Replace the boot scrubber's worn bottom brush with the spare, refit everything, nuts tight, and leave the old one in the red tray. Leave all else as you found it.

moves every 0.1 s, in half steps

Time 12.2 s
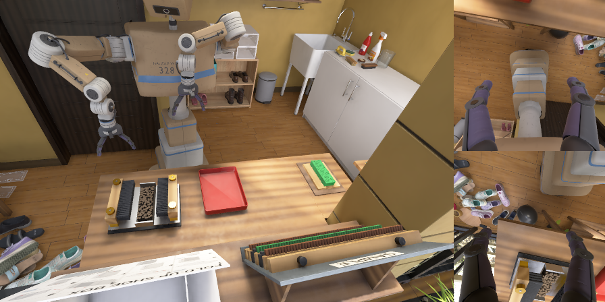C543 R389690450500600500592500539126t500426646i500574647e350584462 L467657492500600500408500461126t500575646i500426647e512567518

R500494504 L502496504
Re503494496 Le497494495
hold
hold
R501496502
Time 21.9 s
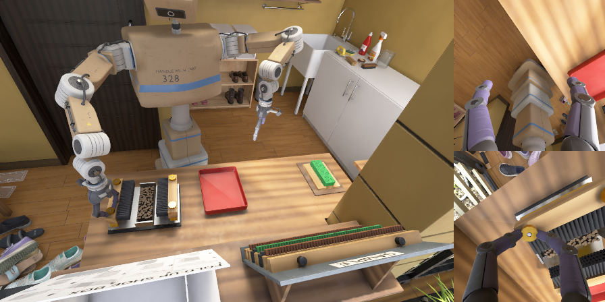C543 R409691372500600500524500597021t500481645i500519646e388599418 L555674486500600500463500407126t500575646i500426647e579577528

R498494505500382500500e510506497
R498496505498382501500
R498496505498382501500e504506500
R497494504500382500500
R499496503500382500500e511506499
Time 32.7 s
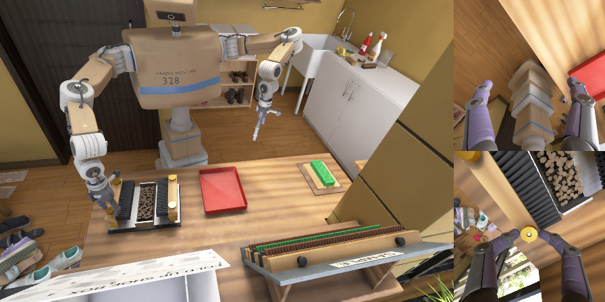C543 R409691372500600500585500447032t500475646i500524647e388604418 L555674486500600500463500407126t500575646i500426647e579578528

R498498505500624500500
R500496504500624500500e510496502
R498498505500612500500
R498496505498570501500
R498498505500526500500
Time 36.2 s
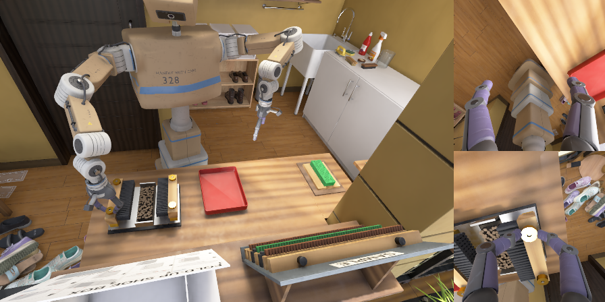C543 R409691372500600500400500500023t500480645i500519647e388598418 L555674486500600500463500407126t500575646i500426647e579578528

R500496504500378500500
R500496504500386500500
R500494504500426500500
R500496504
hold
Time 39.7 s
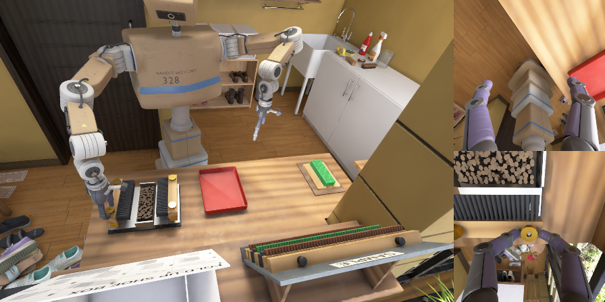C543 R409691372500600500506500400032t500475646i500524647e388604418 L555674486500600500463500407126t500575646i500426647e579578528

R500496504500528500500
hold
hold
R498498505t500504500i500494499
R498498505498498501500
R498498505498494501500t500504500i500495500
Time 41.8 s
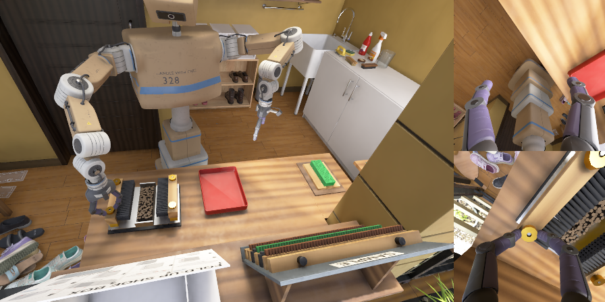C543 R409691372500600500561500579023t500479646i500519646e387599418 L555674486500600500463500407126t500575646i500426647e579578528

R499496503500378500500e512504496
R499496503500378500500
R499496503500378500500e508506498
R500496504500380500500e506508499 Le500500496
R500496504500380500500e509506500
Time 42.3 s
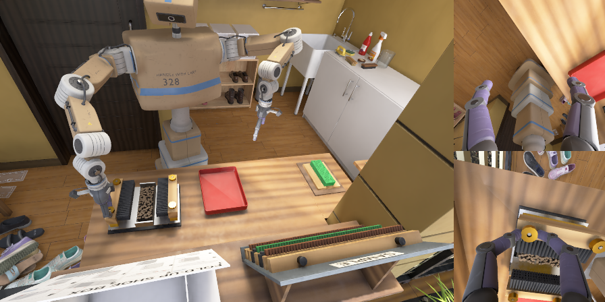C543 R409691372500600500456500590023t500479646i500519646e388599418 L555674487500600500463500407126t500575646i500426647e579579528

R499496503500378500500e512502501
R500496504499380498500e504504500
R500496504499378498500e504506498
R500496504500380500500
R500496504500380500500
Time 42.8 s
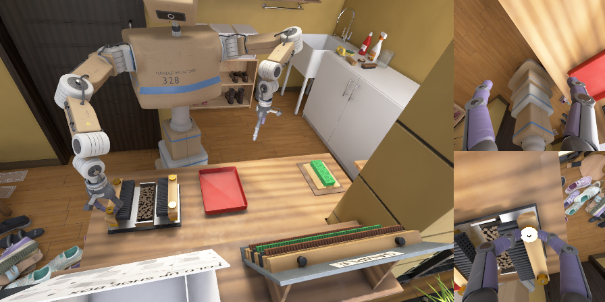C543 R409691372500600500400500500023t500480645i500519646e388598418 L555674486500600500463500407126t500575646i500426647e579578528

R500496504500380500500
R500496504500388500500
R500496504500426500500
hold
hold
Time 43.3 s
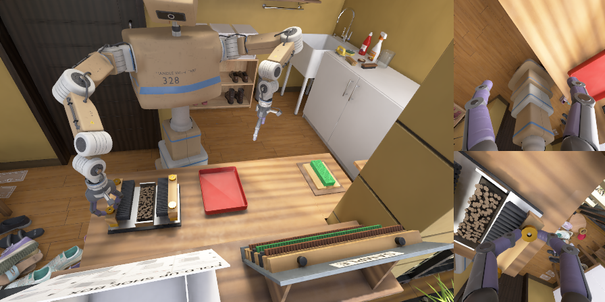C543 R409691372500600500428500431023t500480645i500519646e389595419 L555674486500600500463500407126t500575646i500426647e579578528

hold
R500496504499502498500t500506498i500490497
R500496504499504498500t500501500i500499500
R500496504500510500500t500498500i500502500
R499496503500522500500t500497500i500503500
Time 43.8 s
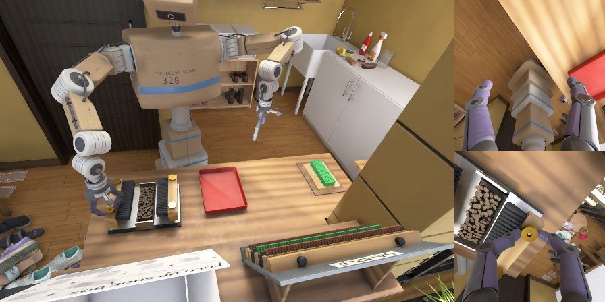C543 R409690372500600500425500433026t500478646i500521647e388595419 L555674486500600500463500407126t500575646i500426647e579578528

R499498503500560500500
R498498505500598500500t500499500
R497496504500618500500t500499500i500501500
R497498504500620500500
R500498504500624500500
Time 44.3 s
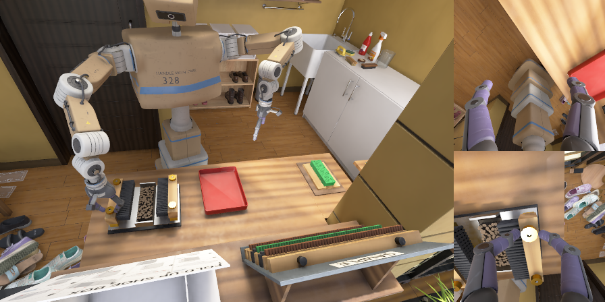C543 R409691372500600500401500512031t500476646i500524647e387599418 L555674486500600500463500407126t500575646i500426647e579578528

R500496504500622500500
R500496504501620502500
R498498505501620502500
R500498504500620500500e512508501
R498498505500622500500
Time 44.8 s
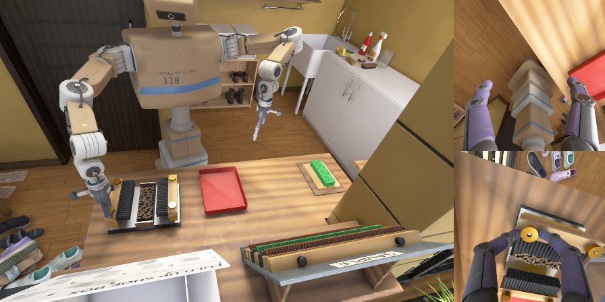C543 R409691372500600500467500595031t500476646i500524647e388603418 L555674486500600500463500407126t500575646i500426647e579578528

R500496504500620500500e512500501
R501496506500622500500
R500496504498624501500e507502501
R498498505500624500500e507502501
R498496505500622500500
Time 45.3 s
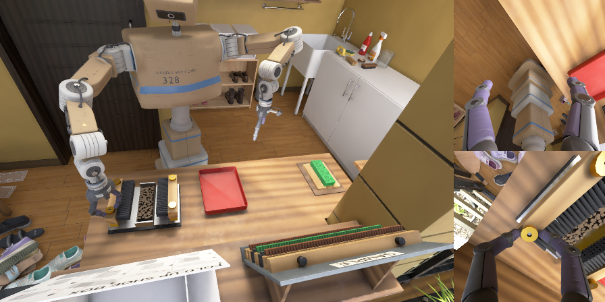C543 R409691372500600500571500570031t500476646i500524647e388603418 L555674486500600500463500407126t500575646i500426647e579578528

R498496505500620500500e510504497
R498498505500620500500e509498500
R500496504500620500500
R500496504500624500500e512500501
R498498505500622500500
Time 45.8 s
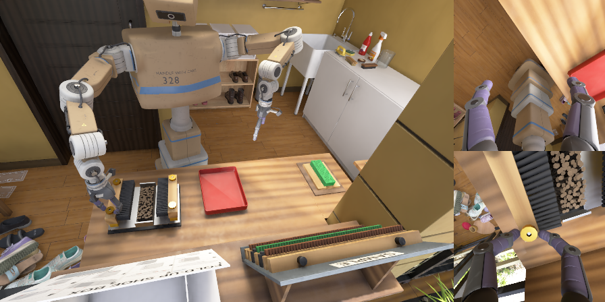C543 R409691372500600500595500468031t500476646i500524647e388603418 L555674486500600500463500407126t500575646i500426647e579578528

R498496505500624500500e508502503
R498498505500624500500e509500500
R500496504500620500500
R500496504500612500500e510504502
R498498505500574500500
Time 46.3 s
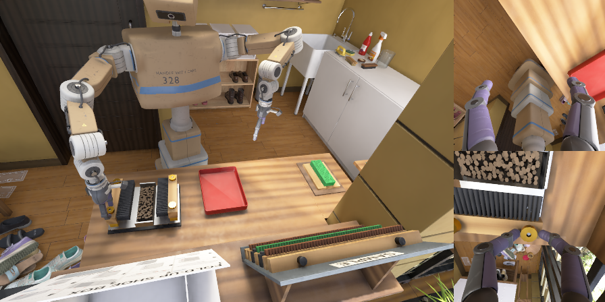C543 R409691372500600501513501401031t500476646i500524647e388603418 L555674486500600500463500407126t500575646i500426647e579578528

R498498505498526501500
hold
R498496505500500500500
hold
hold
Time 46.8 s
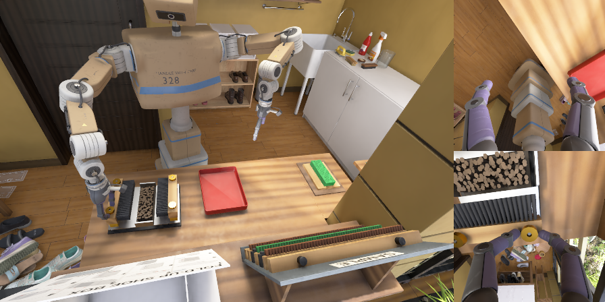C543 R409691372500600500501500400031t500476646i500524647e388603418 L555674486500600500463500407126t500575646i500426647e579578528

Rt500504500i500494499
R500496504500498500500
R500496504500494500500t500504500i500495500
R500498504500490500500t500502499i500496499
R498498505500484500500t500507497i500489496
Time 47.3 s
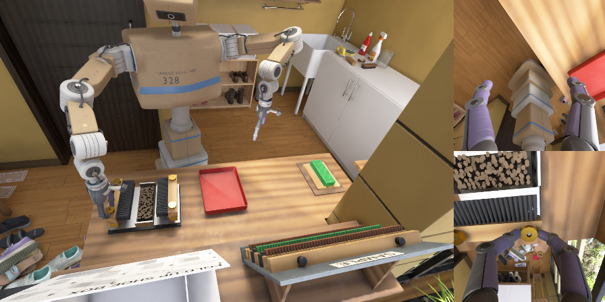C543 R409691372500600500507500400026t500478646i500521647e388603418 L555674486500600500463500407126t500575646i500426647e579578528

R498496505500474500500t500512496i500482493
R500496504499438498500t500513496i500481493
R500496504499400498500i500481493
R498496505500382500500
R500496504500378500500
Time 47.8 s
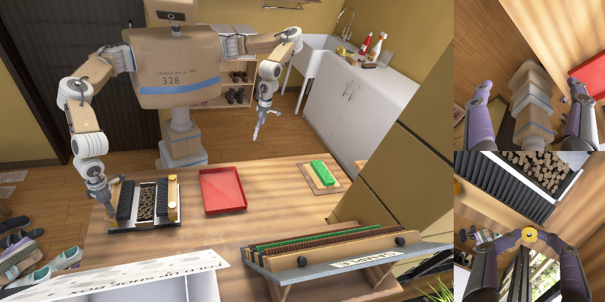C543 R409691372500600500574500432023t500480646i500519646e388601418 L555674486500600500463500407126t500575646i500426647e579578528

R500496504500378500500
R498496505500380500500
R498496505500380500500e509500500
R500496504500380500500
R497496504499380498500e504506498
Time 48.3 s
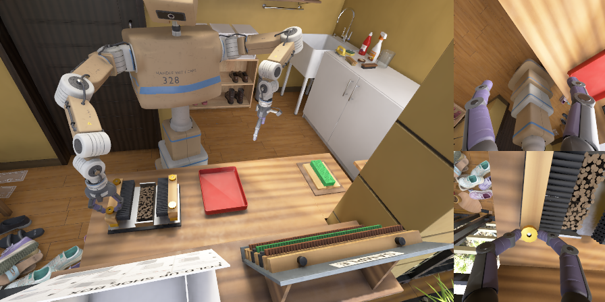C543 R409691372500600500593500535023t500479646i500519646e388598418 L555674486500600500463500407126t500575646i500426647e579578528

R498496505499380498500
R500496504500378500500e512506501
R500496504498378501500
R499496503500380500500e512506501
R499496503500380500500e513508498
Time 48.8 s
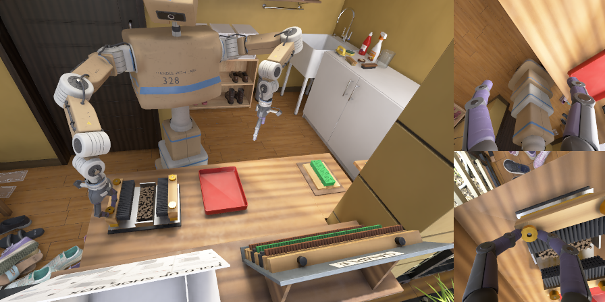C543 R409691372500600500509500600023t500480646i500520646e388598418 L555674486500600500463500407126t500575646i500426647e579578528

R500496504500380500500e511506499
R500496504500380500500e509504500
R498496505500378500500
R498496505500376500500e508504498
R500496504500380500500e509510500
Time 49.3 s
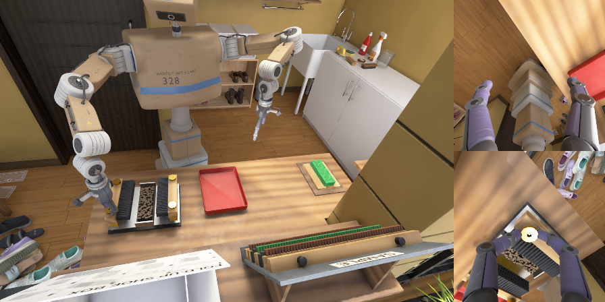C543 R409690372500600500415500553023t500480646i500519646e388598418 L555674486500600500463500407126t500575646i500426647e579578528

R497498504500380500500e509508500
R499498503499378498500
R499496503499378498500
R500498504500382500500
R500494504500388500500
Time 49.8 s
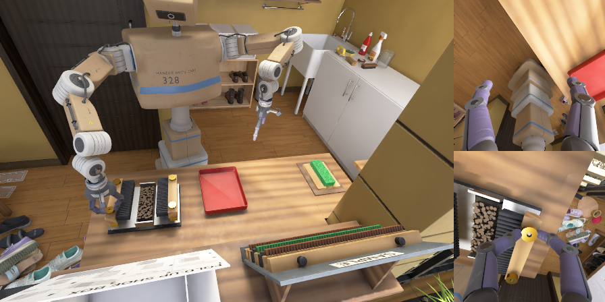C543 R409691372500600500415500448023t500480646i500519646e388596419 L555674486500600500463500407126t500575646i500426647e579578528

R500492504500430500500
R498490505500472500500
hold
R499494503
hold
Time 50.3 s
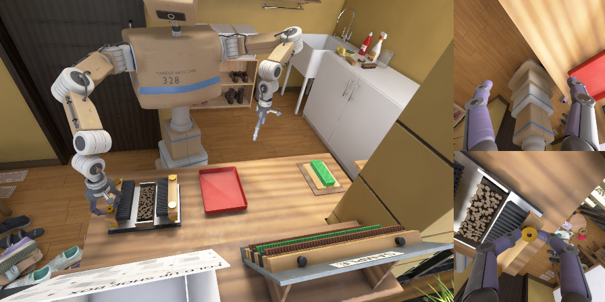C543 R409690372500600500428500431023t500480646i500519646e388594419 L555674486500600500463500407126t500575646i500426647e579578528

hold
R502476508500502500500
R504460518500508500500
R515468544500522500500
R524488571500538500500
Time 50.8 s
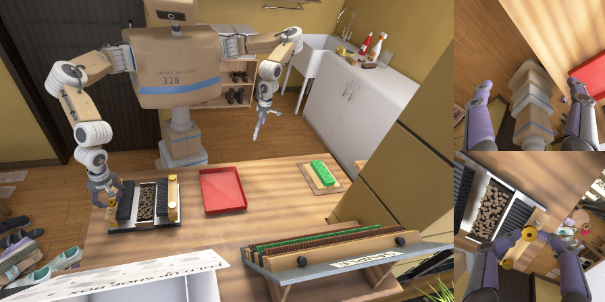C543 R411684378500600500421500439023t500480646i500519646e385589420 L555674486500600500463500407126t500575646i500426647e579578528

R534500590500550500500
R540504603500558500500
R542506607500560500500
R543508608502562499500
R543508608502562499500
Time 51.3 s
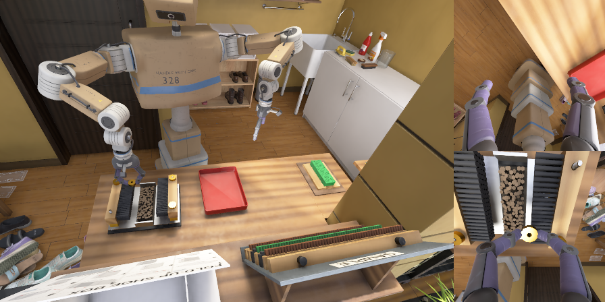C543 R422687405500600499401500488023t500480646i500519646e377590420 L555674486500600500463500407126t500575646i500426647e579578528

R542508611502564499500
R543506608502562499500
R541510609502562499500
R536528594502554499500
R530550579503546501500
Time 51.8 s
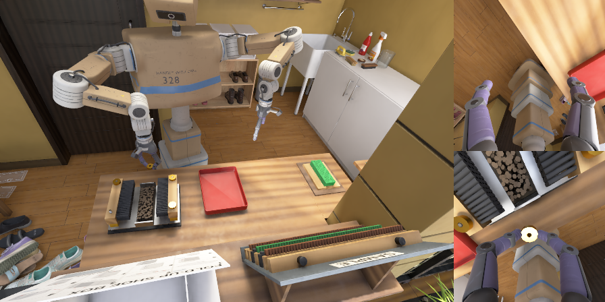C543 R432692431500600499408500540023t500480646i500519646e386596419 L555674486500600500463500407126t500575646i500426647e578578528

R518578549502530499500
R506594521502514499500
R499588507
R497568504
R498544501
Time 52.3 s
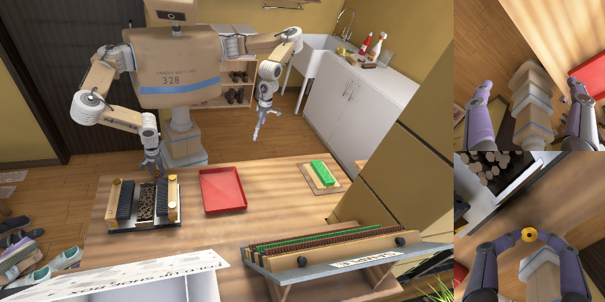C543 R434713436500600501413499549023t500480646i500519646e393612419 L555674486500600500463500407126t500575646i500426647e579578528

R498526501
R498512501
hold
hold
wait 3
R497498499
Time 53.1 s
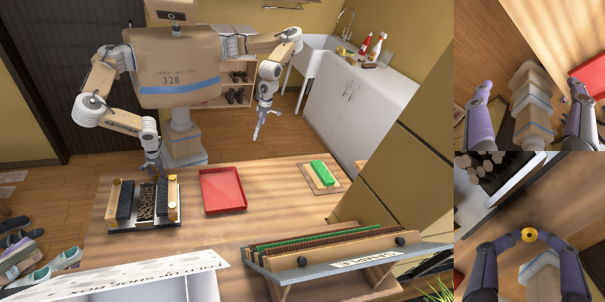C543 R434716436500600500413500549023t500480646i500519646e393615420 L555674486500600500463500407126t500575646i500426647e579578528

hold
hold
hold
R500498500t500506498i500490497 L507500492500508500500t500488500i500512500
Rt500501500i500499500 L517502480500518500500
Rt500498500i500502500 L529504468500530500500t500490499i500511499
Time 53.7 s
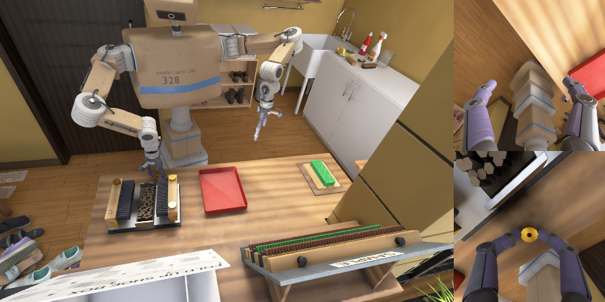C543 R434716436500600500413500549024t500479646i500520647e393615420 L557674484500600500457500410112t500565647i500436647e578578527

R498494501t500496500i500504500 L539506458500538500500t500493499i500510499
R494470496t500496500i500504500 L545506451500544500500t500494500i500512500e493520472
R490442489500502500500 L549506446499550498500t500494500i500512500e489524465
R481418476498504501500i500502500 L551508446497552499500t500494500i500513500e486524462
R473404464500506500500t500499500 L550508444497550499500t500493500i500512500e480524456
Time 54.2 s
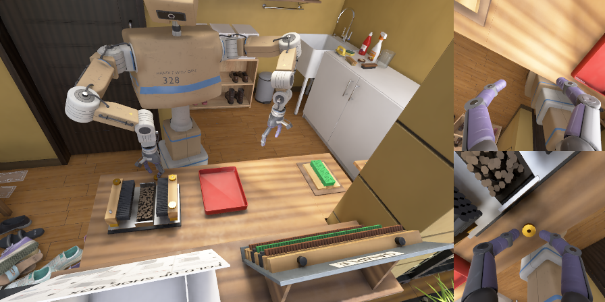C543 R432706432500600500413500550034t500475646i500525647e389607419 L570677471499600500424500435085t500554646i500453646e576583519

R468398458500508500500i500501500 L549508446499550498500t500492500i500512500
R467396456500508500500t500499500 L547508447499550498500t500492500i500512500e465524444
R471402459501508502500e462424512 L542508454499544498500t500492500i500512500e464524446
R473410464501506502500e472424516 L535506462497534499500t500492500i500505500e466524454
R479428472501506502500e480440514 L527502473497526499500t500491500i500505500
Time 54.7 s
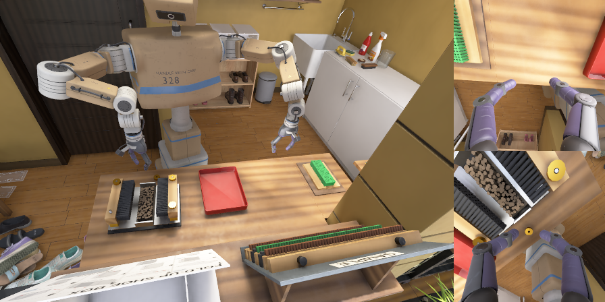C543 R424680421501600500417501556035t500474646i500526647e376588421 L582680457499600501405500470056t500542646i500469647e568588507

R485454483e494466510 L515500486499516498500t500488500i500504500
R494476492e500482504 L506498495499508498500t500489500
L500498500t500490498i500516496
Lt500496500i500501500
hold
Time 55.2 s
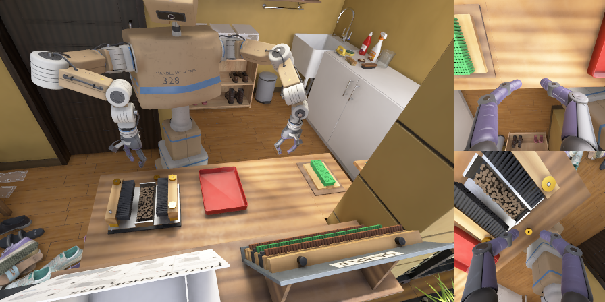C543 R423674418500600500418500557035t500474646i500526647e374583423 L584680455500600500403500477030t500527645i500480645e566590504

Lt500501501 B501499499
B501497494
R498498501 B500491483
B499484470
B499478457
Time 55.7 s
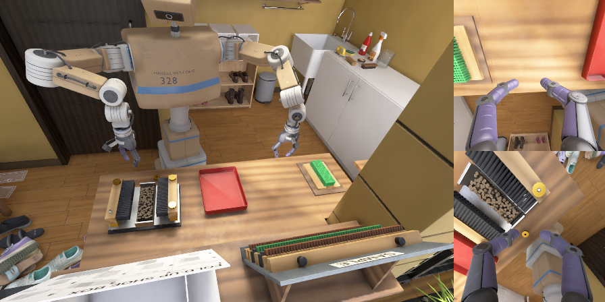C543 R415674418499600500421500561035t500474646i500526647e365583425 L578681447500600500402500482037t500527646i500474646e561590497

B499473446
B499467436
B498464431
B497461425
B497462424
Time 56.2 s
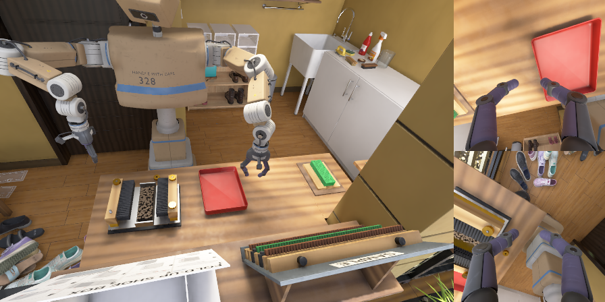C543 R373674423500600500437500578035t500474646i500526647e327583441 L538680413500600500400500506037t500527646i500474646e534589466

B498461422
B498461424
B498463429
B498468437
B498472445
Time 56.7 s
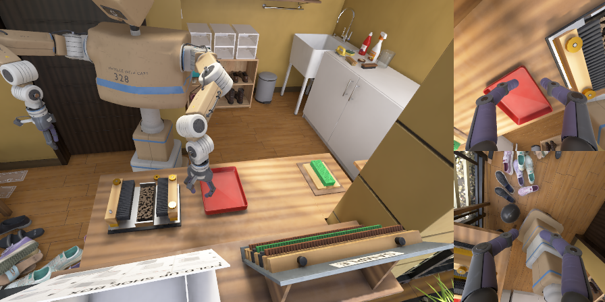C543 R328674441500600500460500592035t500474646i500526647e290583471 L485680387501600500405500532037t500527646i500474646e496589439

B499476454
B500483467
B500490479
hold
hold
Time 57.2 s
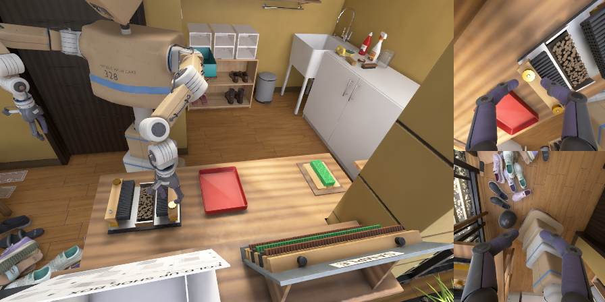C543 R313674452500600500471500596035t500474646i500526647e278583485 L463680380500600500409500542037t500527646i500474646e479590431

hold
hold
hold
hold
hold
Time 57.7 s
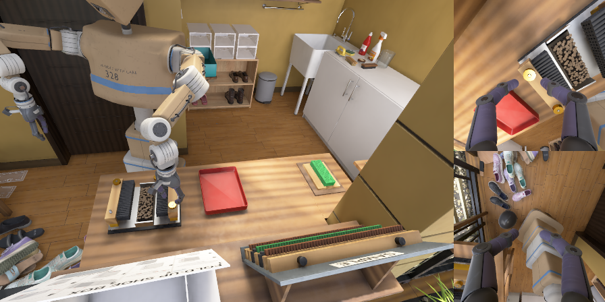C543 R313674451500600500470500596035t500474646i500526647e277583485 L463680381500600500409500542037t500527646i500474646e479590431

hold
L504512507500516500500
L504526509500530500500
L504536507500526500500
L501540506500516500500
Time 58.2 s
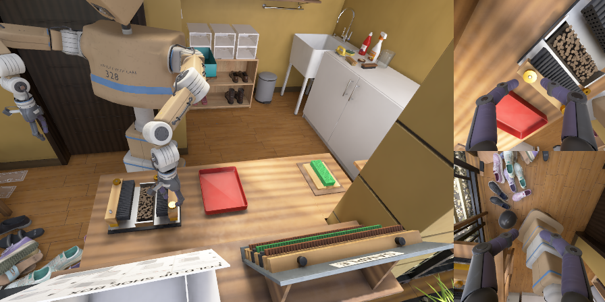C543 R313674451500600500470500595035t500474646i500526647e278583485 L464685381500600500416500555037t500527646i500474646e479592430

L501536506
L502524504
L502512504
hold
hold
